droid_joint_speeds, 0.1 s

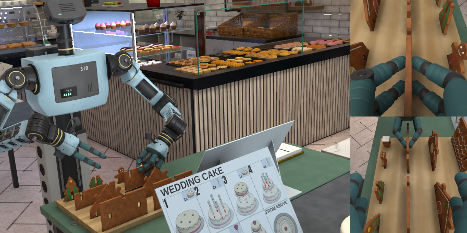R joints 25 44 -20 106 96 -85 33, 452 -141 179, 0 77 -64, 100 0 0, 112, tips 19 -66 131, 19 66 131, -19 66 131, -19 -66 131. L joints 23 37 -37 97 86 -68 26, 449 67 58, 0 -76 -64, -100 0 -1, 1, tips 19 9 130, 19 -9 131, -19 -9 131, -19 9 131. Torso joints 714. Base. Camera 1824 -823 736, -76 59 -28, 62 78 -5

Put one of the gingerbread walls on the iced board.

[0.00, 0.00, 0.00, 0.00, 0.00, 0.00, 0.00, 0.00, 0.000, 0.000, 0.000, 0.000, 0.000, 0.000, 0.000, 0.000, 0.000, 0.000, 0.000, 0.000, -0.22, 0.45, 0.40, 0.34, 0.15, 0.11, 0.31, 1.00, 0.000, 0.000, 0.000, 0.000, 0.000, 0.000, 0.000, 0.000, 0.000, 0.000, 0.000, 0.000, 0.000, 0.000, 0.000, 0.00]
